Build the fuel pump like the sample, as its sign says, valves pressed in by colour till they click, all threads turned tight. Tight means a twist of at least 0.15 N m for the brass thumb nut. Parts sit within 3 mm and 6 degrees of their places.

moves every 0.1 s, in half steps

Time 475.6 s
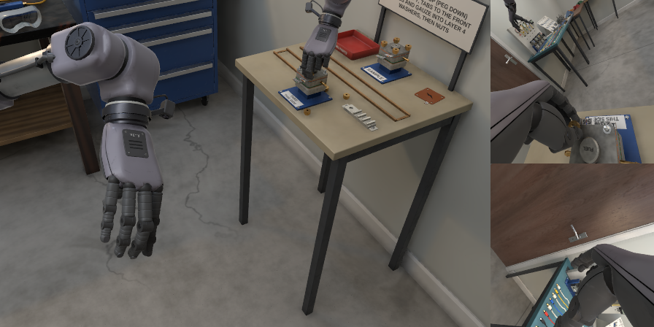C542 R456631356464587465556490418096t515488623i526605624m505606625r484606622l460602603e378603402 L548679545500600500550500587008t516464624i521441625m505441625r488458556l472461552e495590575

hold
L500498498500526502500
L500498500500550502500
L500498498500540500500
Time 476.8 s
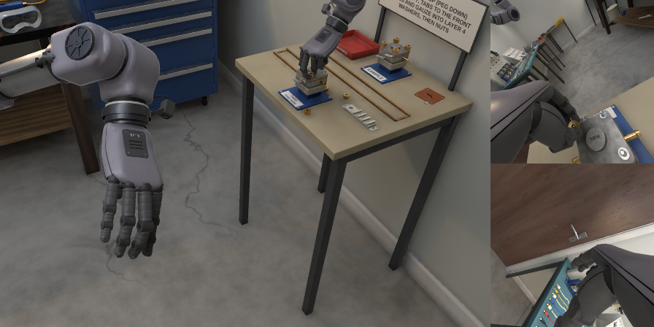C542 R456631356464587465556490418096t515488623i526605624m505606625r484606622l460602603e378603402 L549679545500600499583500555008t517464624i521441625m505441624r488457555l472460551e500595565

hold
L498498500502504500500
hold
hold
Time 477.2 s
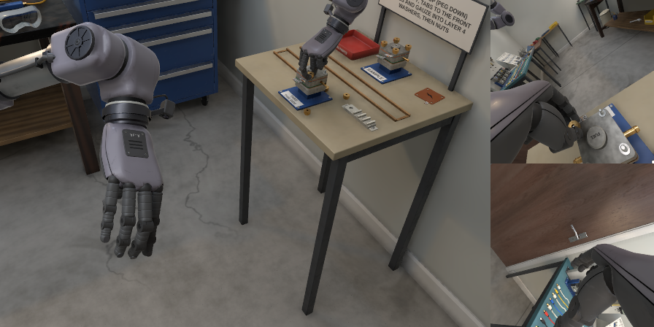C542 R456631356464587466556490418096t515488623i526605624m505606625r484606622l460602603e378603402 L549679545500600500585500553008t517464624i521441625m505441624r488457555l472460551e500596563

L498498500500528500500
L500498500500550500500
L500498500502540500500
Lt504453468i498525487
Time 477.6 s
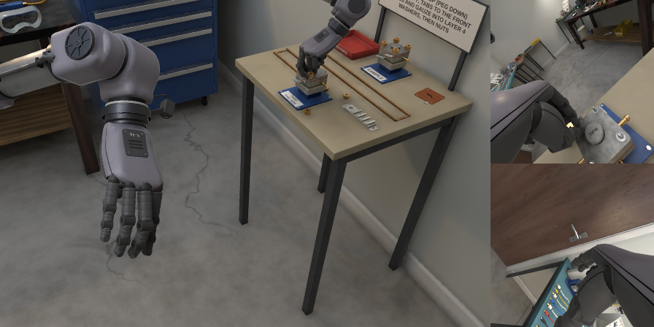C542 R456631357464587466556490418096t515488623i526605624m505606625r484606622l460602603e378603402 L548679546500600500595500531004t515463623i521450622m505439625r488457555l472460551e501599558

L503498490500504500500i499514492m500528482
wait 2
Lt503463479i499511494m500523487
L503496488t500486495i500504498m500508497
L503494488t500501500i500500499m500501500
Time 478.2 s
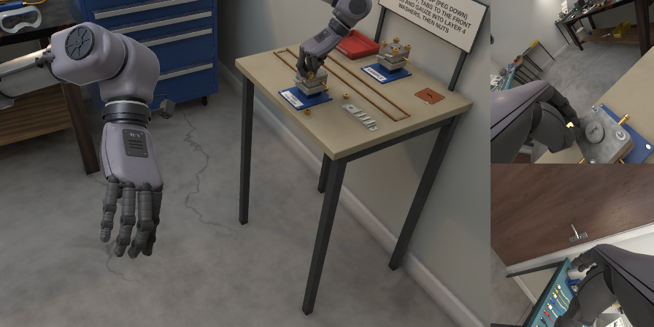C542 R456631357464587466556490418096t515488623i526605624m505606625r484606622l460602603e378603402 L548679546499600500595501531005t515463623i521449622m505439625r488457555l472460551e501599557

L503494488i500500499m500499500
L503494490500498498500i500500499
L503494490500494498500t499499499m500499499
L503496490500488498500t499501499i500499500m500497500
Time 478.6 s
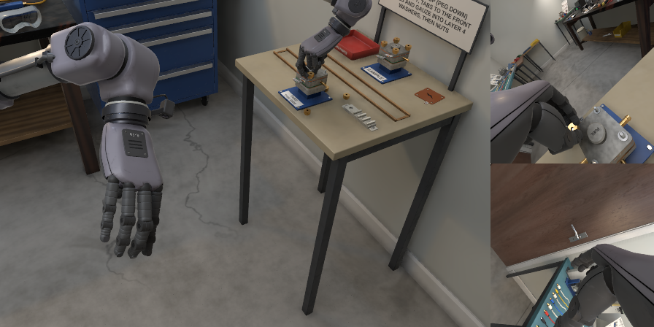C542 R456631357464587466556490418096t515488623i526605624m505606625r484606622l460602603e378603402 L548678545499600501595500532011t515467624i521446622m505437625r488457555l472460551e501599558

L503498492500478498500t499506499i501493501m500494500r500501503l500501502
L503500492498444498500t500507500i501489502r500503506l500501504
L501502492498408498500i501486503m500498500r500502507l500501504
L500502498500388500500t501502501i501488502m500501500r500502506l500501505
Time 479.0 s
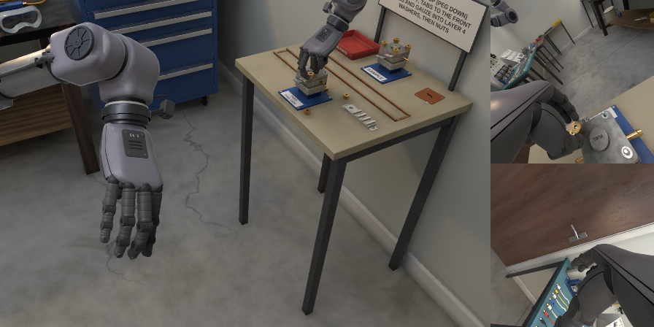C542 R456631356464587466556490418096t515488623i526605624m505606625r484606622l460602603e378603401 L549678544500600500577500564025t515473623i522436624m505431625r489460561l473461554e499594567

L498500502500386500500t500499501i500496501m500502500r500500505l500501504
L498500500498384500500i500502500m500502500l500501504
L498502500498386500500r500500502
L498502500500390500500
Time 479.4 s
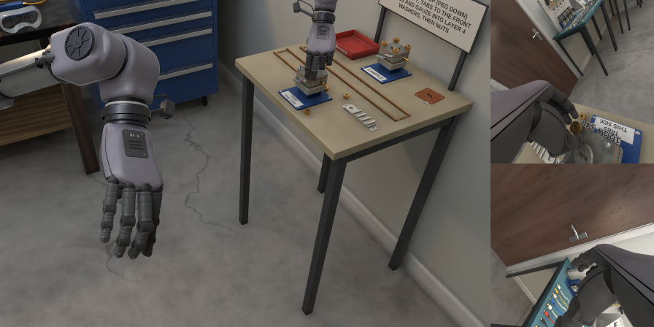C542 R456631356464587466556490418096t515488623i526605624m505606625r484606622l460602603e378603401 L548678544499600501506499600024t515473624i522433625m505434625r489460566l473462559e490583584

L500504498500398498500
L500502498498428498500
L498498496496468498500
L502498498
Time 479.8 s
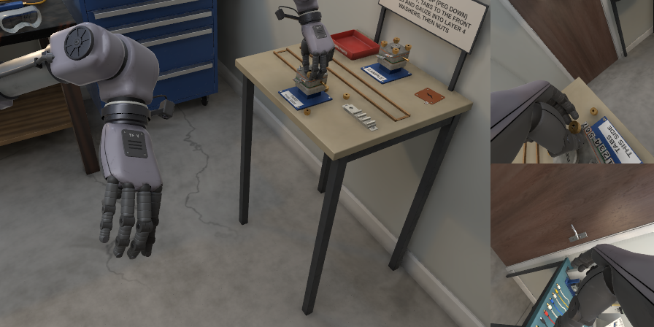C542 R456631356464587466556490418096t515488623i526605624m505606625r484606622l460602603e378603401 L548678544499600500457500590024t515472624i522434625m505434625r489460566l473462559e481579589

L500500500500498498500
hold
hold
L500500500500502500500m500501500
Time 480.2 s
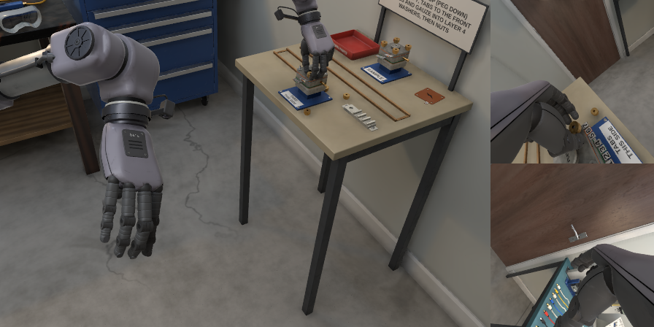C542 R456631356464587466556490418096t515488623i526605624m505606625r484606622l460602603e378603402 L548678544500600500457500590024t515472624i522434625m505434625r489460566l473462559e481579589

L498502498500504500500t500496500i500503500m500504500
L500502500500512500500t500495500i500504500m500505500
L500500500500522500500i500504500m500505500
L502500502500538500500t500495500i500505500m500505500
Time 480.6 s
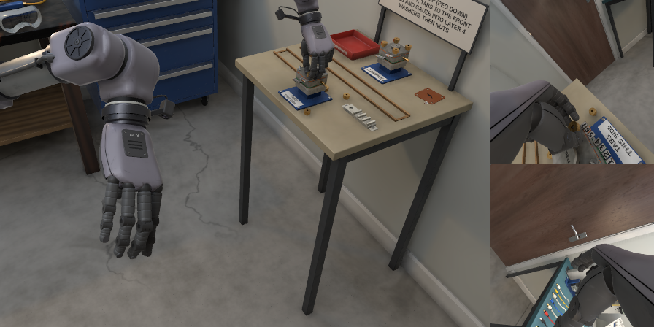C542 R456631356464587466556490418096t515488623i526605624m505606625r484606622l460602603e378603402 L548679544500600500462500593017t515469624i522437625m505438625r489460566l473462559e482579589

L500500500500550500500t500501500i500504500m500505500
L500498500500556500500t500501500i500505500m500501500
L500498502500558500500t500488497i500504499m500505498
L500500502500558502500t503467486i499513494m500513492r500500498l500500498
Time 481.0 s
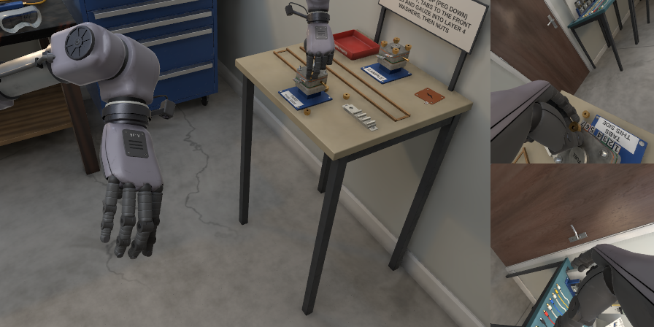C542 R456631356464587465556490418096t515488623i526605624m505606625r484606622l460602603e378603402 L548678544500600500497500600015t515470625i522440626m505440626r489460566l473462559e489582585

L500500502500554502500t506454474i498521489m500522487r500500497
L500500500500534502500t506454472i498523489m500523486l500500498
Lt506453469i498526487m500525485r500500497l500500498
L498498498500502500500t506452467i498527486m500525484r500500497l500500498
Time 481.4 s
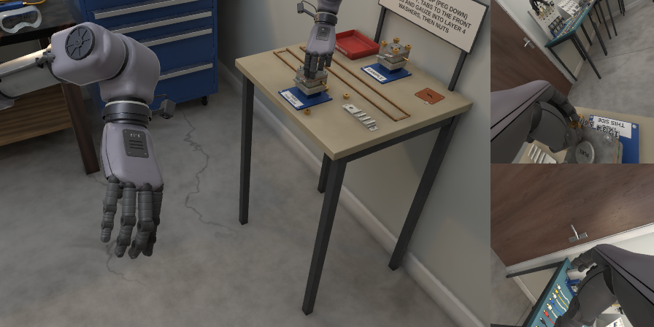C542 R456631356464587466556490418096t515488623i526605624m505606625r484606622l460602603e378603402 L548679544500600500528500596009t517464624i522440625m505442625r489460563l473462557e492586580

Ll500500498
L496498498500504500500r500500497l500500498
L496500498500526500500
L496500500500548500500r500499497l500499498
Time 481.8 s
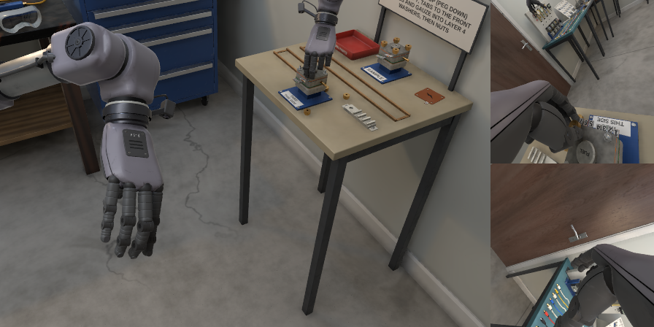C542 R456631356464587466556490418096t515488623i526605624m505606625r484606622l460602603e378603402 L549679544500600500535500594008t518464624i522440625m505442625r489460559l473462554e493587578

L496498500500538502500
hold
Lt501453467m500522486r500499499l500499498
hold
Lt500462479i498522490m500517490
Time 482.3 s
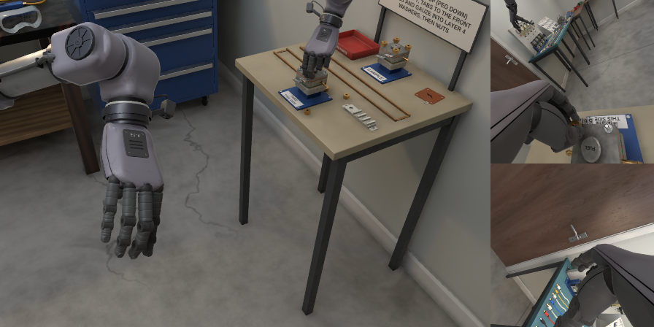C542 R456631356464587466556490418096t515488623i526605624m505606625r484606622l460602603e378603402 L549679544500600499550501587007t521464623i522440625m505444624r488458557l472460552e496590575

L494498500502502500500t499486495i499508497m500506497l500500501
L496496500t500501500i500499500m500500499r500501501
L496496500m500499500l500501501
L496494502i500499500
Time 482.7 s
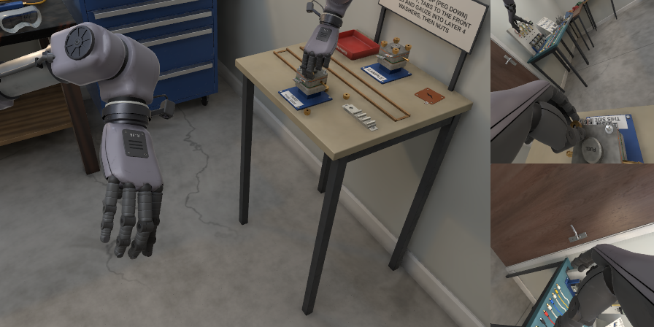C542 R456631356464587466556490418096t515488623i526605624m505606625r484606622l460602603e378603402 L548678544500600500551500586012t521467624i522439625m505441625r488459557l472461552e495590575

L498494502500498500500t500499499i500499500m500500499
L500496502500494500500t500501499i500497500m500499499
L500498500500488500500t498506500i501494500m500494499r500500502l500500502
L500500500500476500500t495507500m500493500r500501505l500501505
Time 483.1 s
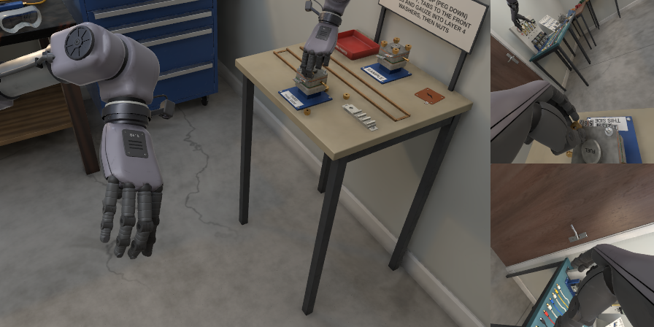C542 R456631356464587466556490418096t515488623i526605624m505606625r484606622l460602603e378603402 L548677544500600500548500588015t521468623i522437625m505439625r488459558l473461552e495589576

L500502500500440500500t495505501r500501506
L500502500500404500500t496501501i500500501m500498501r500500506l500501504
L498502500500394500500l500500503
L498504498500396500500i500501500r500500502l500500502
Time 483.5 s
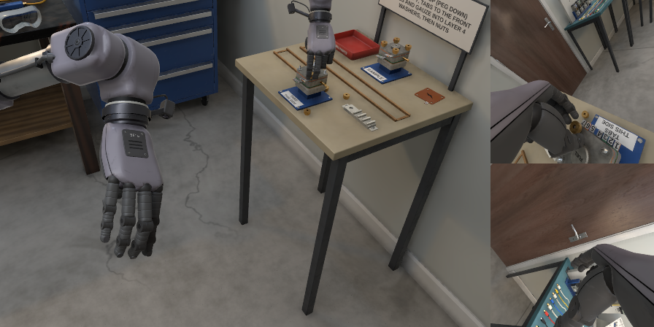C542 R456631356464587466556490418096t515488623i526605624m505606625r484606622l460602603e378603401 L548678544499600501492499600025t516473624i522433626m505433625r489460565l473462558e488581586

L500502496498420498500
L500500498498460496500
hold
hold
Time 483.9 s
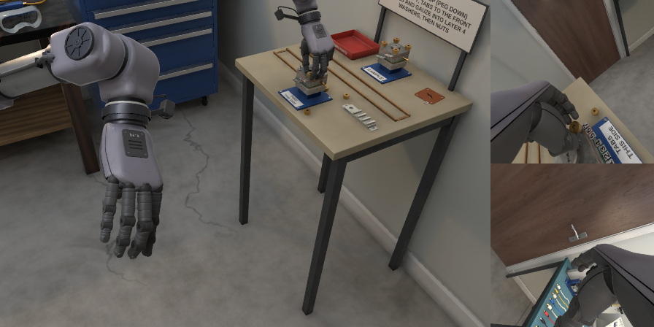C542 R456631356464587466556490418096t515488623i526605624m505606625r484606622l460602603e378603402 L548678544500600500457500590024t515473625i522434625m505434625r489460566l473462559e481579589

L500500498500500500500
hold
L500500500
L498502502500522500500t500497499m500501500
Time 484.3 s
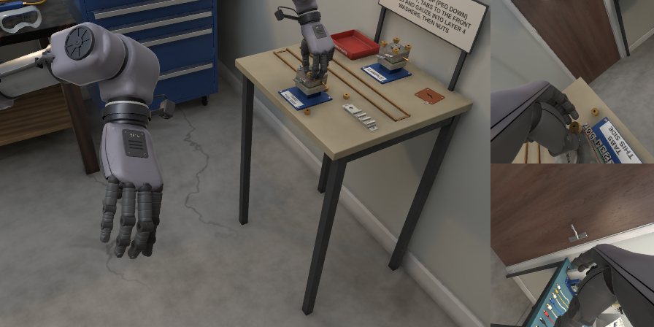C542 R456631356464587466556490418096t515488623i526605624m505606625r484606622l460602603e378603402 L548678544500600500458500591024t515473625i522434625m505434625r489460566l473462559e481579589

L498502502500558500500t500492498i500503499m500503499r500500499l500500499
L504498500500588500500t500498500i500501500m500501500r500500501l500500501
L504496500500602500500t500493499i500503500m500503499r500500499l500500499
L502498500500610502500t499503501i500500501m500499501r500500501l500500501
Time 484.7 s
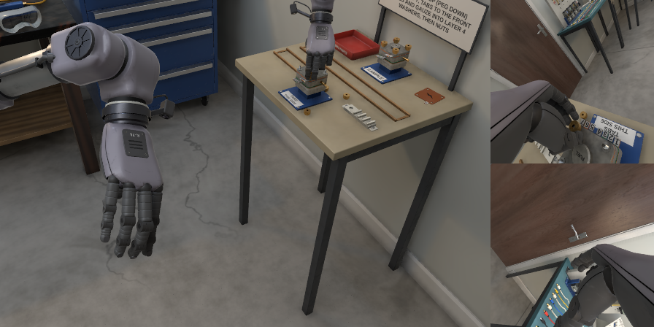C542 R456631356464587465556490418096t515488623i526605624m505606625r484606622l460602603e378603402 L548678544501600500520500598017t516468624i522436625m505436625r489460565l473462559e490583584

L500498500500608502500
L502498498500608502500t499505500i500499500
L502500500500610502500t500503500
L502500500502608502500
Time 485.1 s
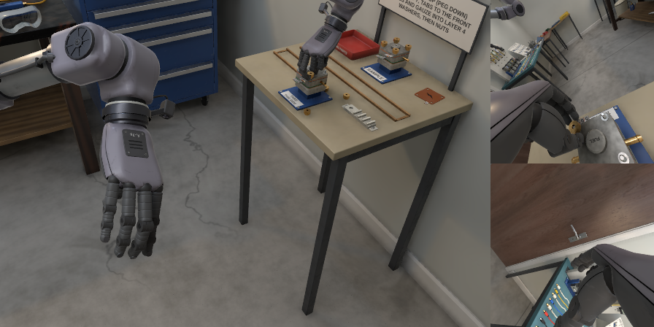C542 R456631356464587465556490418096t515488623i526605624m505606625r484606622l460602603e378604402 L548678544501600499577500563022t515472624i522435625m505435626r489460566l473462560e499594567

L502500500502608502500t501500500
L502498498502592502500t500499500
L502498498502554502500
hold
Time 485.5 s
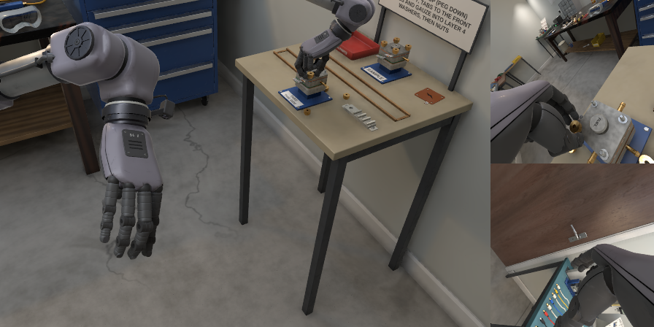C542 R456631356464587465556490418096t515488623i526605624m505606625r484606622l460602603e378603402 L549678544500600499600500507022t515471624i522435625m505435626r489460566l473462560e501601553

hold
hold
Lt500498500i500502500m500504500
L500500500500498500500t500495500i500505500m500506500
L500500500500492500500
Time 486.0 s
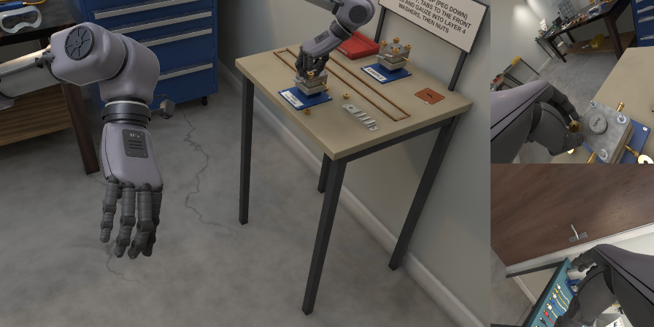C542 R456631356464587466556490418096t515488623i526605624m505606625r484606622l460602603e378603402 L549678544499600500600501507019t515470624i522436625m505437626r489460566l473462560e501602552

L500500500500480500500t500496500i500505500m500506499
L498500500500444498500t500499500i500501500m500502499
L498500500500408498500t501488496i500506498m500506497r500500499l500500499
L498500502500390500500t503476491i499511496m500510495r500500497l500500497
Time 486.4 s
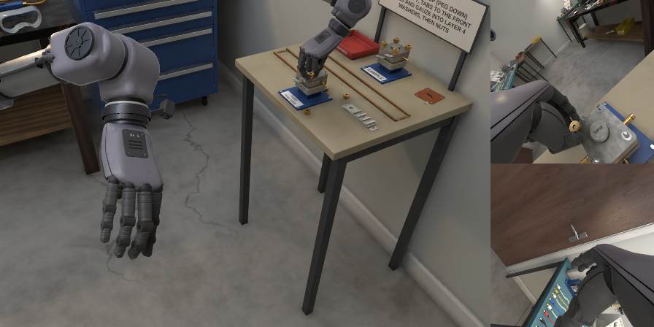C542 R456631356464587466556490418096t515488623i526605624m505606625r484606622l460602603e378603401 L549678544500600501590499543014t514468625i522439625m505440626r489460566l473462560e500598560

L498500502498384500500t505469486i499515494m500515492
L498498500498384500500r500500497
L500498498498384500500m500516493r500500497l500500498
L502498496498384498500t511471488m500517492l500500498
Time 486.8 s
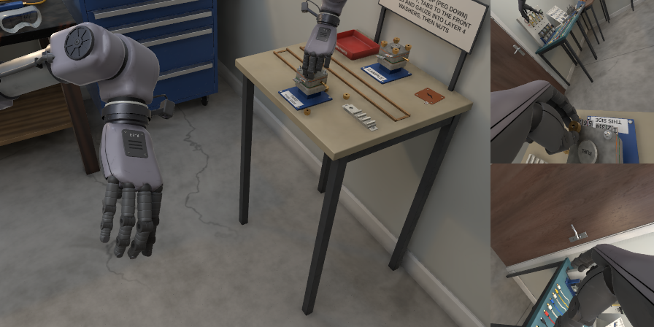C542 R456631356464587466556490418096t515488623i526605624m505606625r484606622l460602603e378603401 L549678544499600501529499596009t509465623i522441625m505442625r489460562l473462557e493587579

L498498500498386498500t512472488i499514494m500514493r500500497l500500498
L494498500498398498500t513472488i499516494m500510495r500500497l500500498
L490500499498414500500t513474488i499518493m500502499l500499498
L488502497500422500500t509474489i499518494m500506498r500499497l500499498
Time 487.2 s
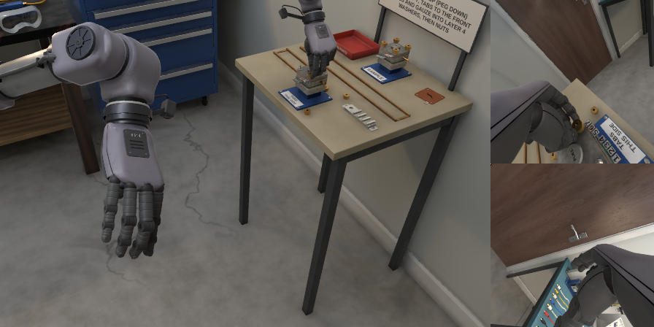C542 R456631356464587466556490418096t515488623i526605624m505606625r484606622l460602603e378603401 L550678544500600501459499591001t508461622i522439625m505451621r489460559l473462554e482580589

L488500497500424500500
L485500493498426500500t509475489l500499498
L485500493498428498500t510475489i499518494m500510496r500499499
L487502493500426498500r500498499
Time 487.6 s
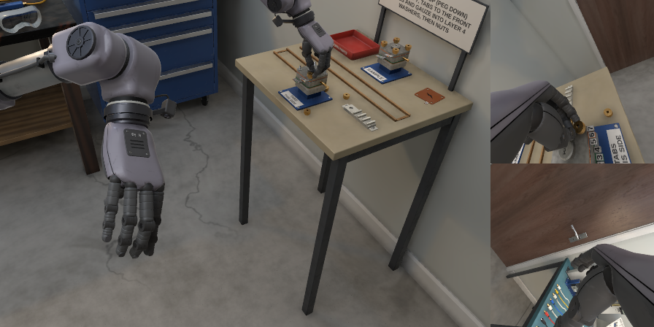C542 R456631357464587466556490418096t515488623i526605624m505606625r484606622l460602603e378603402 L550678545500600500418500558000t506458621i521442625m505449623r488459557l472461552e467585585

L489504491500422500500m500511495l500499499
L489506493500420500500t512476489i499518493m500512494
L490510495500406500500t511476489m500513493
L491508493500394498500
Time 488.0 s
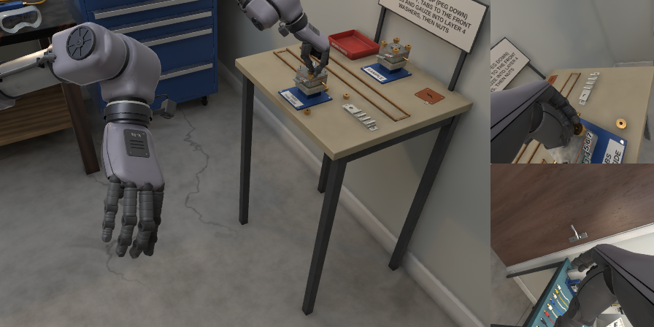C542 R456631357464587466556490418096t515488623i526605624m505606625r484606622l460602603e378603402 L549677545499600500400499501000t506452620i521443626m505448625r488457556l472460551e458594575

L493508491500386498500t511481491i499518492m500514492
L495506490500386498500
L495506490498384500500
L495506490498384500500
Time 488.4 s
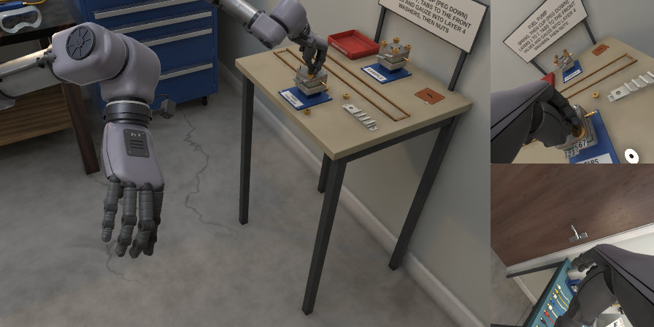C542 R456631357464587466556490418096t515488623i526605624m505606625r484606622l460602603e378603402 L550677545501600500430501428000t506448618i521447624m505444626r488457556l472460551e459606557

L495506488500384502500t511485493i499514494
L495506486500390502500
L493506487500426502500
L493506487
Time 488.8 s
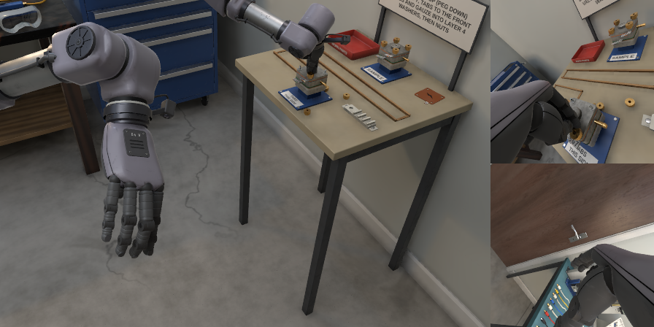C542 R456631357464587466556490418096t515488623i526605624m505606625r484606622l460602603e378603402 L550677546501600501491501400000t509446618i521451623m505442627r488457556l472460551e472611544

L493506487498494502500t508491496i499507497m500518491
Lt507496499i500504499m500516493r500500501l500500501
Lt506499500i500502499m500514493l500501501
Lt505504502i500499500m500510495r500501503l500501503
L495506486t503515504i501491501m500501497r500501505l500501504
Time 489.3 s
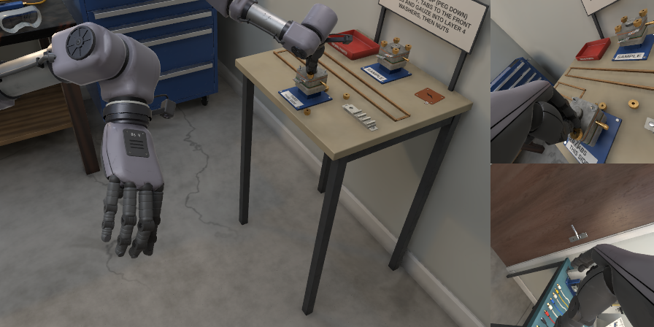C542 R456631357464587466556490418096t515488623i526605624m505606625r484606622l460602603e378603402 L550677546501600501498501400000t510446618i521450623m505441627r488457557l472460552e472611543

Lt502523506i501486502m500495498r500503507l500501505
Lt502526506i501486502m500495498r500502507l500501505
L497504488498502500500t503531508m500496499l500501504
L501504488498504500500t504535508l500501503
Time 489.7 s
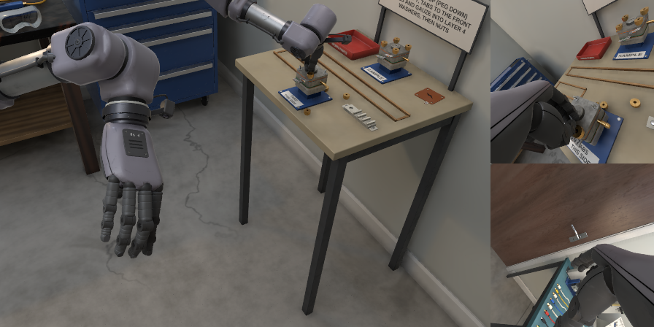C542 R456631357464587466556491418096t515488623i526605624m505606625r484606622l460602603e378603402 L549677546500600501498501400000t514450617i522436625m505436625r489460565l473462558e472611544

L501506486498510500500t504538508r500500501
L499510490498520500500t504535506
L495512492498554502500t503532505
L498504498500590500500t499500501
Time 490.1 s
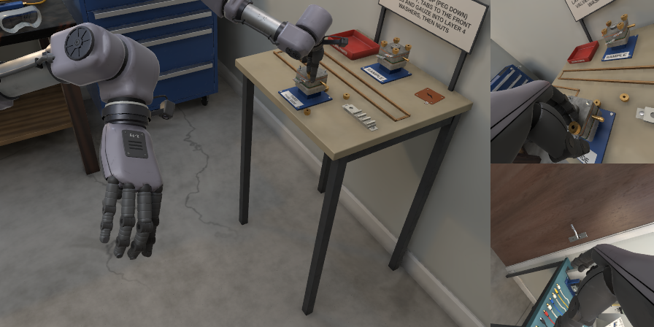C542 R456631356464587466556490418096t515488623i526605624m505606625r484606622l460602603e378604402 L549678543500600500478500402038t519488625i522435625m505435625r489460566l473462560e468611545

L498498502500608500500t497485499
L498498500500612500500t496482499
L498498498500616498500t498489499
L498498500498616498500t499495499
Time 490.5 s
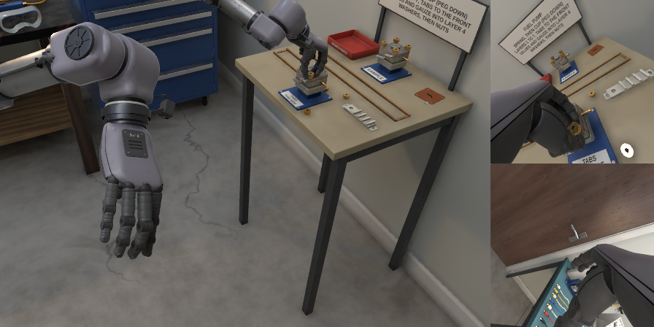C542 R456631356464587466556490418096t515488623i526605624m505606625r484606622l460602603e378603401 L549678544500600501415500448024t515473625i522435625m505435625r489460566l473462560e456603561

L498498500498614500500
L498498500498612500500
L498498500498600498500
L500496500498586498500
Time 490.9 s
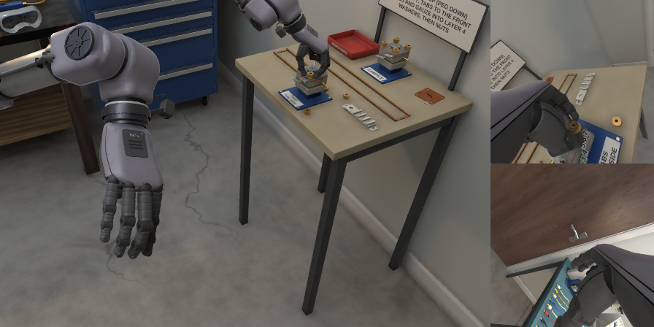C542 R456631356464587466556490418096t515488623i526605624m505606625r484606622l460602603e378603401 L548678544500600500403499523021t515471624i522435625m505435625r489460566l473462560e459592578

L502498500500576500500
L502498502500572500500
L500500502500574500500
L498498502498572500500
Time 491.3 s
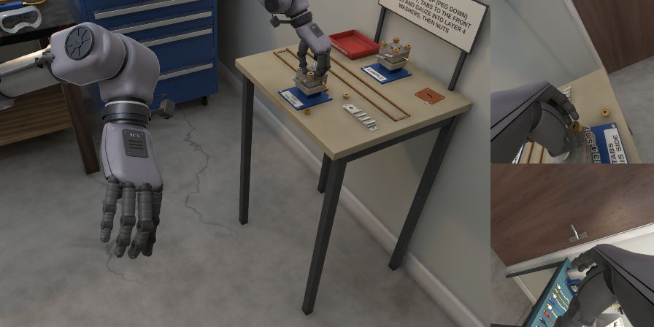C542 R456631356464587466556490418096t515488623i526605624m505606625r484606622l460602603e378603402 L548678544500600501428500569021t515471624i522435625m505435625r489460566l473462560e470583587

L500498500498576502500
L500498500500580502500
L502496496500586502500
L500496498498598502500
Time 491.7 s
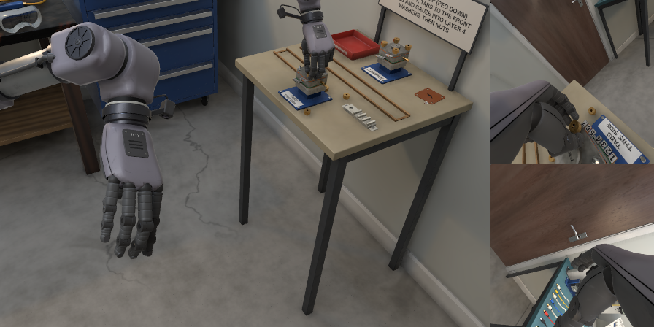C542 R456631356464587465556490418096t515488623i526605624m505606625r484606622l460602603e378603402 L548678544500600501476499597021t515471624i522435625m505435625r489460566l473462560e485579588

L502496500498610502500
L502498500498614502500
L500500498500616502500
L500500500500616502500
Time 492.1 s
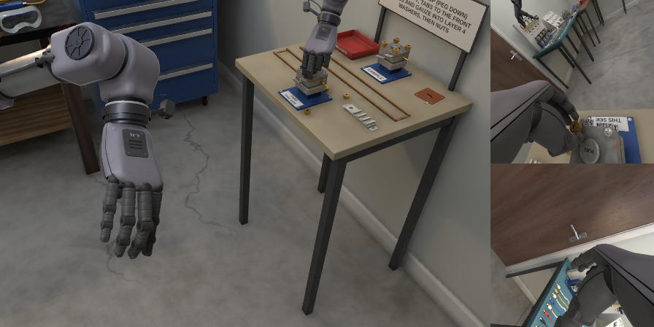C542 R456631356464587465556490418096t515488623i526605624m505606625r484606622l460602603e378604402 L548678544501600500544500590021t515471624i522435625m505435625r489460566l473462560e496590575

L500498500502614502500
L502498500502616502500
L502498498504610502500
L500498498504574502500
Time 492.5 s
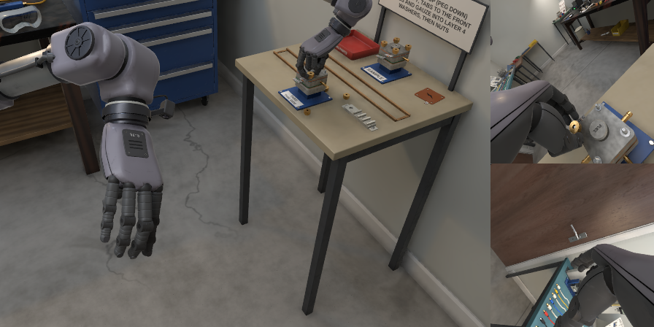C542 R456631356464587465556490418096t515488623i526605624m505606625r484606622l460602603e378604402 L549678544501600499598500520021t515471624i522435625m505435625r489460566l473462560e501600556

L500498498502530502500
hold
hold
Lt500502500i500499500m500498500
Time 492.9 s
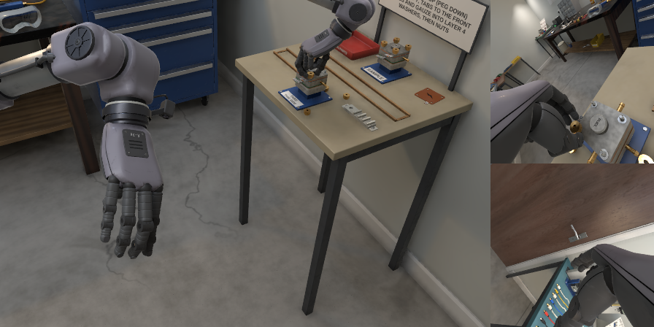C542 R456631356464587466556490418096t515488623i526605624m505606625r484606622l460602603e378603402 L549678544500600500600500507021t515471624i522435625m505435625r489460566l473462560e501601553

hold
Li500499500
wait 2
L500492500
L500482500
